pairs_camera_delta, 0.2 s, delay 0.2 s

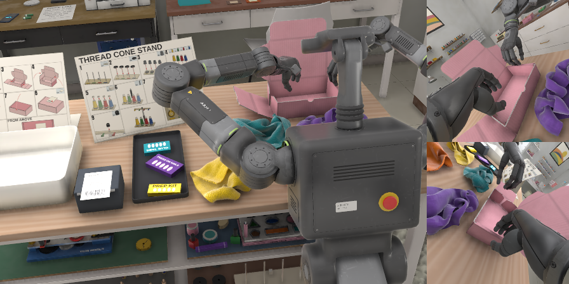R 453 -213 1651, -8 83 55, -99 -1 -13, 22, tips 15 28 124, 21 66 125, 4 66 125, -13 66 122, -27 68 109. L 267 -199 1568, 30 60 74, -51 76 -40, 31, tips 15 -24 124, 21 -69 126, 4 -70 125, -12 -70 122, -28 -73 109. Base. Camera 856, -5 -83 -56

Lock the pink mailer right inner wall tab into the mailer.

R: position x=+3 y=+13 z=+9 rotation rx=+0.0 ry=+0.1 rz=+0.1 grip=-1 thumb thumb_x=+0 thumb_y=+0 thumb_z=+1 index index_x=+0 index_y=+0 index_z=+0 middle middle_x=+0 middle_y=+0 middle_z=+0 ring ring_x=+0 ring_y=+0 ring_z=+0 little little_x=+0 little_y=-1 little_z=+0 | L: position x=-82 y=-4 z=+1 rotation rx=+4.8 ry=+13.9 rz=+6.0 thumb thumb_x=+0 thumb_y=+0 thumb_z=+0 index index_x=+0 index_y=+0 index_z=+0 middle middle_x=+0 middle_y=-1 middle_z=+1 ring ring_x=+0 ring_y=+0 ring_z=+0 little little_x=+0 little_y=+1 little_z=+0 | base forward=+0 left=+0 turn_left=+0.0
